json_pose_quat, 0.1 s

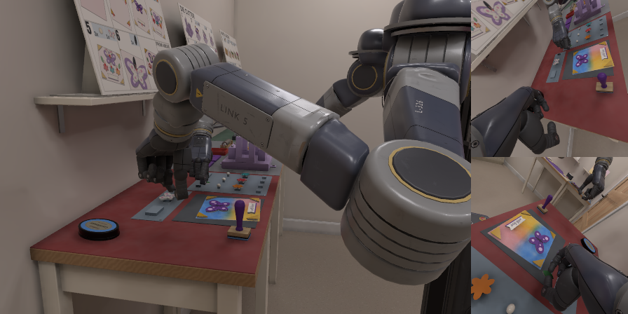R 524 -142 855, 0 0 -100, -13 99 0, 1, tips 18 34 107, 18 57 108, 6 44 65, -9 41 58, -21 40 52. L 467 233 948, 0 0 -100, -65 76 0, 12, tips 18 -28 107, 17 -67 108, 6 -43 74, -10 -40 66, -22 -39 59. Base. Camera 255 761 1144, 19 -96 -22, -98 -20 1
{"right": {"position": [0.524, -0.142, 0.855], "rotation": [0.000, 0.063, -0.998, 0.002], "gripper": 0.001, "thumb": [0.018, 0.034, 0.107], "index": [0.018, 0.057, 0.108], "middle": [0.006, 0.044, 0.065], "ring": [-0.009, 0.041, 0.058], "little": [-0.021, 0.040, 0.052]}, "left": {"position": [0.467, 0.233, 0.948], "rotation": [0.001, 0.344, -0.939, 0.000], "gripper": 0.012, "thumb": [0.018, -0.028, 0.107], "index": [0.017, -0.067, 0.108], "middle": [0.006, -0.043, 0.074], "ring": [-0.010, -0.040, 0.066], "little": [-0.022, -0.039, 0.059]}, "base": [0.000, 0.000, 0.000]}

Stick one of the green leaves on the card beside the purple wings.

{"right": {"position": [0.490, -0.087, 0.855], "rotation": [0.002, 0.116, -0.993, -0.001], "gripper": 0.000, "thumb": [0.018, 0.038, 0.104], "index": [0.019, 0.052, 0.105], "middle": [0.006, 0.044, 0.063], "ring": [-0.010, 0.042, 0.056], "little": [-0.021, 0.041, 0.052]}, "left": {"position": [0.467, 0.234, 0.948]}}
